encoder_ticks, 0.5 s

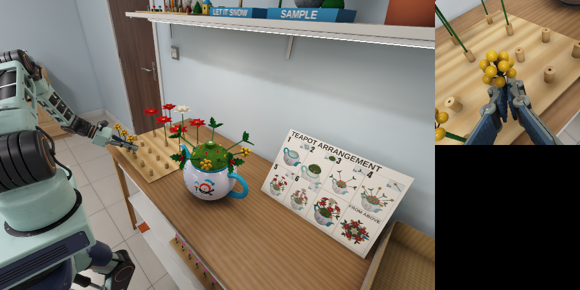R joints -86 67 -12 84 -52 61 144, 363 434 77, 77 -35 -54, -42 -91 -1, 2. Torso joints 386. Base. Camera 136 -513 666, 54 65 -53, 79 -62 4
1069,2809,1908,3009,1454,2739,3690,2,386,0,0,2048

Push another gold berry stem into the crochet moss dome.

1062,2705,1900,3057,1462,2772,3639,0,386,0,0,2048
